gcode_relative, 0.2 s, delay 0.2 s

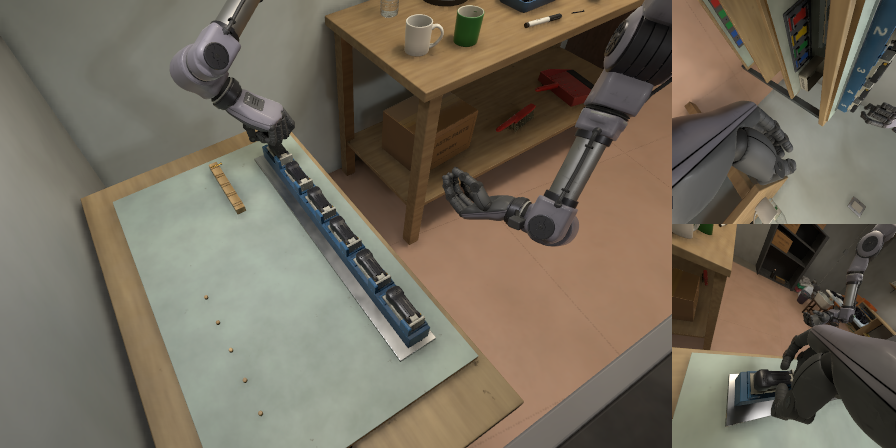R 198 -444 94, -3 1 -100, -40 92 2, 10, tips 16 29 108, 22 63 110, 5 43 74, -11 40 66, -27 37 59. L 101 -61 41, -45 -80 40, -11 50 86, 10, tips 15 -34 124, 22 -59 125, 5 -59 125, -12 -60 122, -31 -61 110. Base. Camera 776 20 707, -54 -30 -78, -43 90 -5

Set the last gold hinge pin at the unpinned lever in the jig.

T1 G91 G1 X4.1 Y-10.2 Z-1.6 A-2.2 B0.9 C-20.2 S5.2
T1 M100 (thumb) 0.0 1.6 0.0
T2 G91 G1 X0.0 Y0.0 Z0.0 A0.0 B0.0 C0.0 S9.6
